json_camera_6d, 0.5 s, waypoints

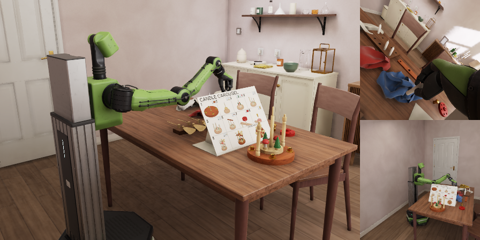R 271 -160 2051, 13 96 26, 69 -27 67, 5, tips 15 35 124, 24 56 125, 6 54 125, -10 43 56. Base. Camera 672, -2 -95 -30
{"arm": {"position": [0.271, -0.160, 2.051], "rotation": [-0.716, -0.088, 0.692, 0.686, -0.273, 0.675], "gripper": 0.005, "thumb": [0.015, 0.035, 0.124], "index": [0.024, 0.056, 0.125], "middle": [0.006, 0.054, 0.125], "ring": [-0.010, 0.043, 0.056]}, "base": [0.000, 0.000, 0.000]}

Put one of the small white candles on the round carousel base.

{"arm": {"position": [0.270, -0.160, 2.055], "rotation": [-0.717, -0.088, 0.691, 0.685, -0.272, 0.676], "gripper": 0.000, "thumb": [0.016, 0.044, 0.122], "index": [0.023, 0.051, 0.123], "middle": [0.006, 0.049, 0.123], "ring": [-0.010, 0.043, 0.056]}, "base": [-0.036, 0.001, -0.061]}
